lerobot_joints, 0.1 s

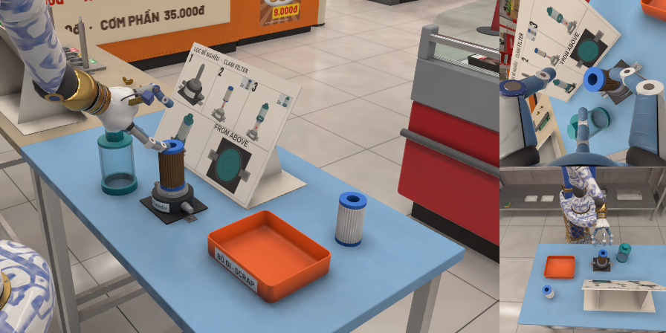R joints 58 17 71 138 -119 39 -52, 543 -23 1008, 77 -24 -59, -56 17 -81, 90, tips 0 -53 146, 46 27 146, -46 26 146. Torso joints 508. Base. Camera -310 -701 1498, 78 41 -48, 48 -88 2
{"j1.pos": 57.8, "j2.pos": 17.4, "j3.pos": 71.1, "j4.pos": 138.2, "j5.pos": -118.7, "j6.pos": 39.0, "j7.pos": -51.7, "grip.pos": 63, "thumb_x.pos": 0.0, "thumb_y.pos": -53.1, "thumb_z.pos": 146.1, "index_x.pos": 45.5, "index_y.pos": 26.6, "index_z.pos": 146.4, "middle_x.pos": -45.6, "middle_y.pos": 26.5, "middle_z.pos": 146.4, "t1.pos": 507.9, "forward.pos": 0.0, "left.pos": 0.0, "turn_left.pos": 0.0}

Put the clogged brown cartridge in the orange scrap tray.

{"j1.pos": 53.3, "j2.pos": 24.5, "j3.pos": 66.8, "j4.pos": 137.0, "j5.pos": -123.1, "j6.pos": 44.3, "j7.pos": -51.4, "grip.pos": 57, "thumb_x.pos": 0.0, "thumb_y.pos": -47.2, "thumb_z.pos": 146.1, "index_x.pos": 41.5, "index_y.pos": 23.6, "index_z.pos": 146.4, "middle_x.pos": -41.6, "middle_y.pos": 23.5, "middle_z.pos": 146.4, "t1.pos": 507.9, "forward.pos": 0.1, "left.pos": 0.1, "turn_left.pos": 0.0}
